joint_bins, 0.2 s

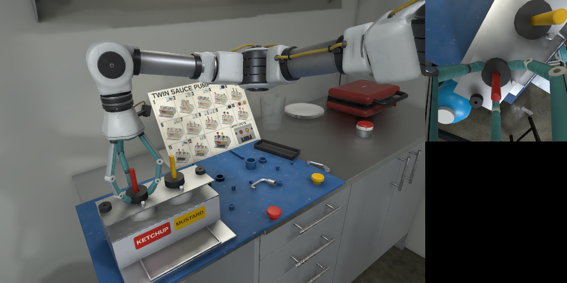R joints 65 52 -55 83 -107 102 79, 569 -322 157, 0 1 -100, -57 82 0, 43, tips 0 -27 199, 24 14 199, -25 14 199. Torso joints 498. Base. Camera 381 203 525, 1 -90 -43, -100 2 -6

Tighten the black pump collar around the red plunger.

127 128 130 128 127 129 156 41 128 128 128 128 128 128 128 128 128 128 128 128 128
